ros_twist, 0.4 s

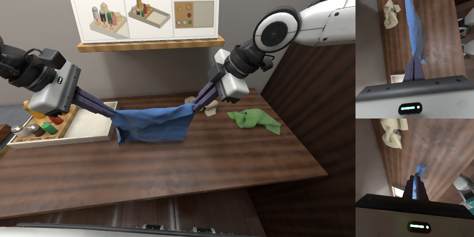R 472 -45 1008, 19 42 -89, -95 -16 -28, 10. L 424 241 1006, 30 -34 -89, -95 -16 -27, 2. Base. Head 3 49. Camera 148 4 1304, 66 3 -75, 5 -100 0

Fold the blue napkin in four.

right_twist: {linear: {x: -0.083, y: -0.014, z: -0.071}, angular: {x: -0.07, y: 0.17, z: 0.00}}
right_gripper: {position: 0.001}
left_twist: {linear: {x: -0.085, y: -0.014, z: -0.069}, angular: {x: 0.01, y: 0.17, z: 0.02}}
left_gripper: {position: 0.002}
cmd_vel: {linear: {x: 0.000, y: 0.000}, angular: {z: 0.000}}
head: {pan: 0.00, tilt: 0.00}
